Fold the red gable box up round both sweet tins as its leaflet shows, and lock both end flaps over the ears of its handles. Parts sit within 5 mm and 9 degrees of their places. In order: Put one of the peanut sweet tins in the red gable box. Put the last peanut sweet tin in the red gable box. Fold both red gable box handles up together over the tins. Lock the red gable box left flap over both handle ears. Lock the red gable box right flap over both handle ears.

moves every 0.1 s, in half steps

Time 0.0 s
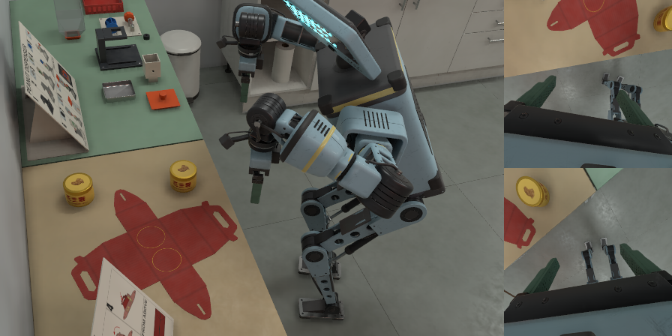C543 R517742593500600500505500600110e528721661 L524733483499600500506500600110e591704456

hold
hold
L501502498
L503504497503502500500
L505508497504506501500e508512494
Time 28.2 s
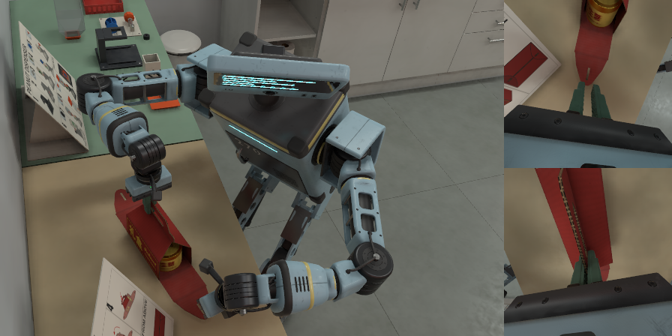C543 R456781498500600499418500442003e410733561 L500789433472587541582500557014e589749435

R496490505497500497500 L513586488
R492490509494500495500 L508572491
R491490514491500492500 L501554498
R491492514489500491500 L497538503e496510502
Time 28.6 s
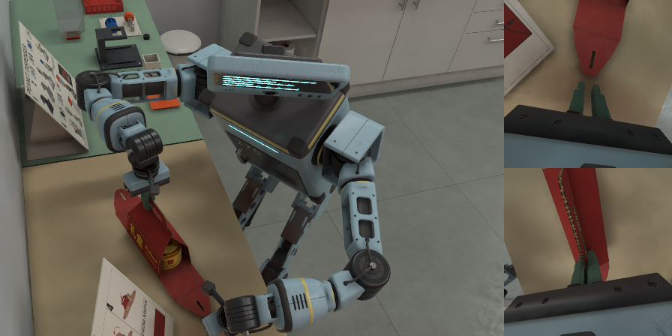C543 R455779500503600496418500442003e409733565 L502805431472586542582500557014e590756437

R494494510488500493500 L493522512
R495496506491500495500 L487508518
R497498503 L486502520
L487498518
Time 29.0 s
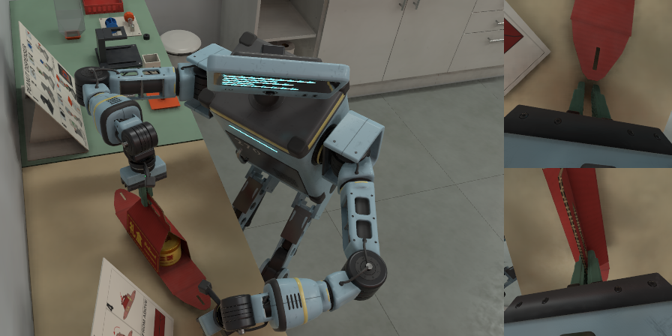C543 R454778502506599490419499442003e407734570 L500808434472587541582500557014e589757437

R501500498501500498500 L491490514
R504500495503500500500 L494480510
R505502494505500504500 L492470509
R506504492505500504500 L490460512
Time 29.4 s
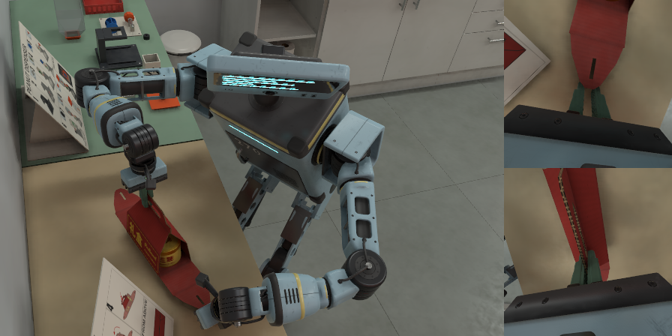C543 R454779501504600494418500442003e408734567 L498804436472587541582500557014e588756437

R508504491505500504500 L484444523
R506504490505500504500 L474430533e484468494
R505506491503498503500 L467426545e474462494
R505506494502498501500 L462428552
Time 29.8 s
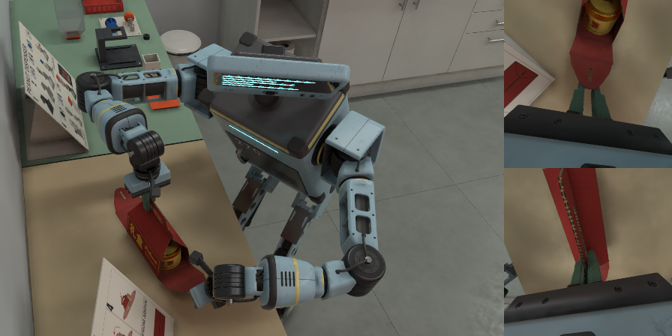C543 R455779499500600500418500442003e410733562 L493790444472587541582500557014e585749435

R504508495500500500500 L455436559
R503510497 L453446562
L471470541
R501506498
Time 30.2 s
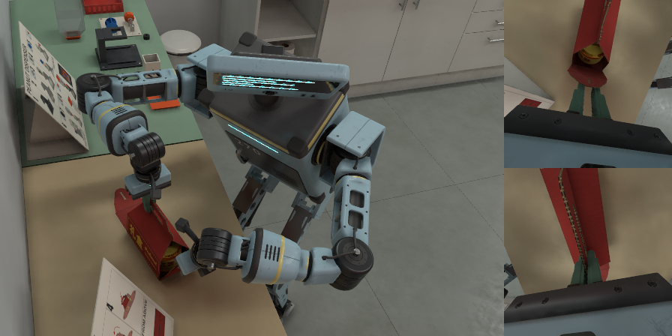C543 R456780499500600499418500442003e410733561 L485779455472587541582500557014e577745436

hold
L500500497
L495498503
R501510498 L480492527
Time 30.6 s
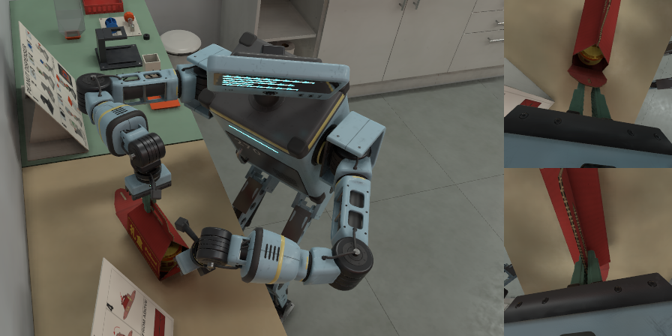C543 R456780498500600499418500442003e410733561 L484778456472587541582500557014e576745436

R503516500 L464486548e462486505
R502514501 L459490555
R500510500 L466498550
L475504536
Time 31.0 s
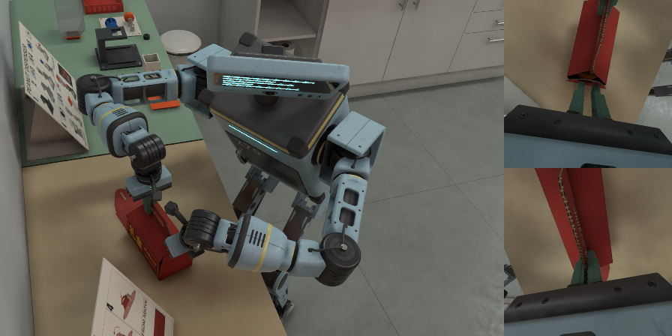C543 R456781498500600499418500442003e410734561 L477776467472587541582500557014e569743437

L481506526
L487508518
L490508515
L491508511
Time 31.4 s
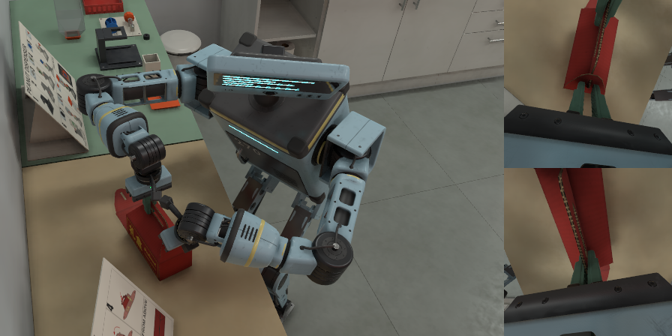C543 R456782498500600499418500442003e410734561 L474778471472587541582500557014e565744438

L492506509
L496504505
L500500500
L507488488
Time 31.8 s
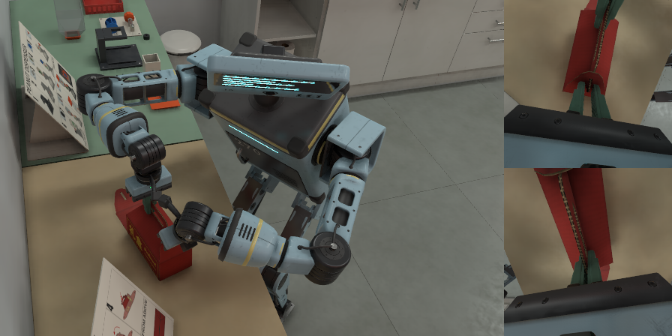C543 R456782498500600499418500442003e410734561 L473779472472587541582500557014e564745438

L514470478498502499508
L510446482491500492500e492454501
L501432496483500489500e479436506
L499452502488500493500
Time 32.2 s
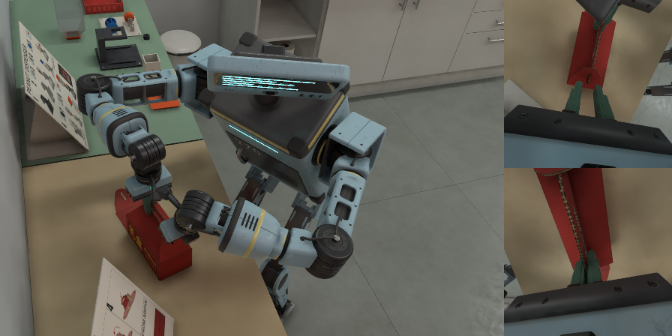C543 R456782498500600499418500442003e410734561 L475768470476590535582500557022e563736439

L500486500495500496500
hold
hold
hold
hold
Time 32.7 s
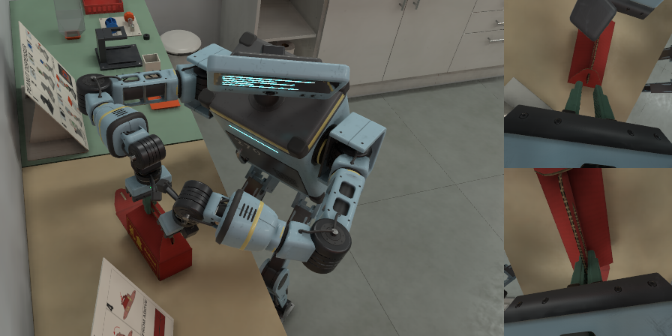C543 R456782498500600499418500442003e410734561 L475766470477592533582500557022e562734439

R500502500502500501515
R499496502
R495490506
R487486518497500497500 L497500503
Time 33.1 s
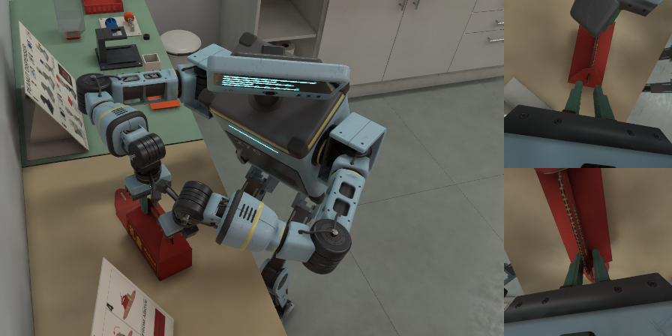C543 R455780499500600500418500442018e410733561 L475766469477591533582500557022e562734439

R471488544488500490500 L487498518494500495500
R451492568477500484500 L474496533486502491500
R440498583473500480500 L468496544483502489500
R439504585473500480500 L471500544482500487500
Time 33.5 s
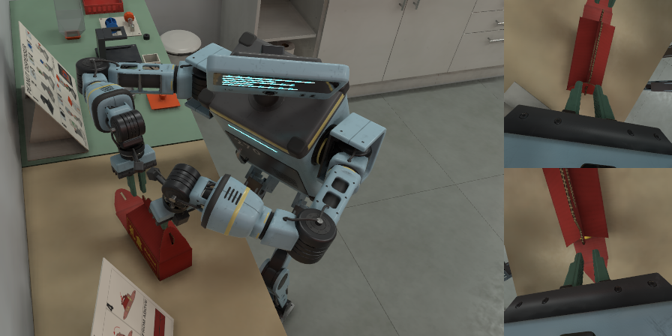C543 R445779514512598483418500442018e404737587 L470766477484596525583500556022e554731442

R442512582477498484500 L476512535483500489500
R443518580480500486497 L481524526486502491500
R443524580482500485500 L487536515491500495500e476502513
R442526582480500486500 L495542509497500497500e492510504
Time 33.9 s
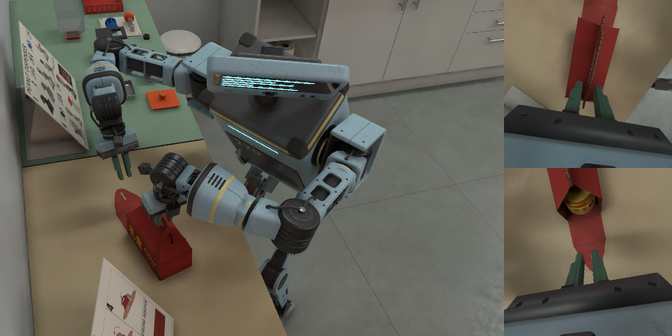C543 R432784532523592468419500442015e409740622 L466772482489598516583500556022e545728447

R440526580482500487500 L499544504498500499500e497514500
R445524574483500489500 L499542502497500497500e496514502
R466516547490500494500 L499528502e496512502
R489506517497500497500
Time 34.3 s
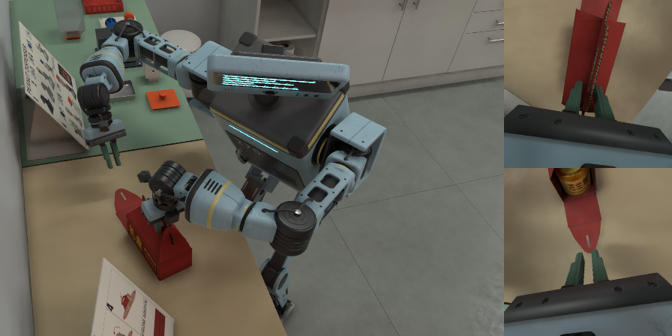C543 R423787545529587459419499442015e420736643 L466779483491598515583500556022e544731448

hold
L501498498500500500478
hold
hold
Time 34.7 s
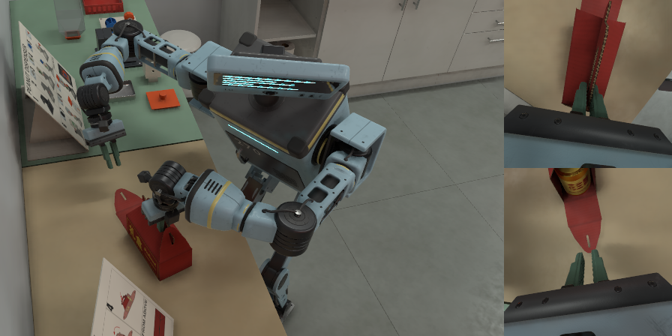C543 R423787545529587459419500442015e420736644 L466778482491598515583500556003e544731448

hold
hold
hold
R495538506 L503498497503500503500
R491574514 L504494495506500502500
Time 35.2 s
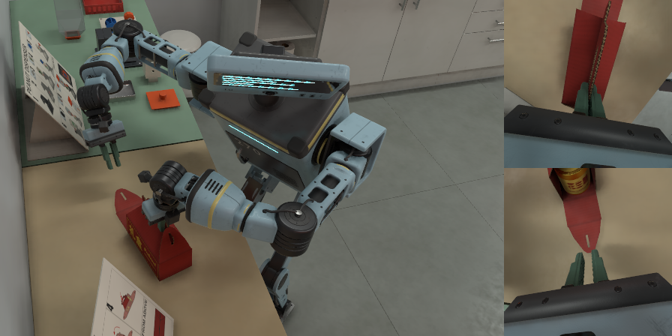C543 R423790545529587459419500442015e420737644 L466778482489598515583500556003e544732447

R491584516 L504492493507500504500
R493572512 L505492491509500505500
R497554503 L505492491509500508500
R503538497 L506492492508500506500
